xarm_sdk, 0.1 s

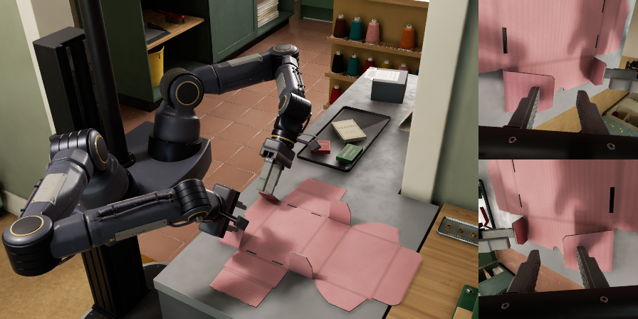R 422 -71 64, 0 71 -71, -1 -71 -71, 45. L 421 68 62, 0 -71 -71, 0 -71 71, 45. Base. Camera 1002 -901 888, -47 69 -55, 84 54 -4
right.set_servo_cartesian([422.1, -70.7, 63.7, -134.9, 0.4, -0.2])
right.set_gripper_position(348)
left.set_servo_cartesian([421.5, 67.6, 61.7, 135.1, -0.1, 0.0])
left.set_gripper_position(350)
base.move(0.0, 0.0, 0.0)

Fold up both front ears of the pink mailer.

right.set_servo_cartesian([422.1, -63.9, 43.8, -140.4, -0.1, -0.2])
right.set_gripper_position(309)
left.set_servo_cartesian([422.5, 60.7, 42.7, 140.6, -0.1, 0.0])
left.set_gripper_position(311)
base.move(0.1, -0.2, 0.0)
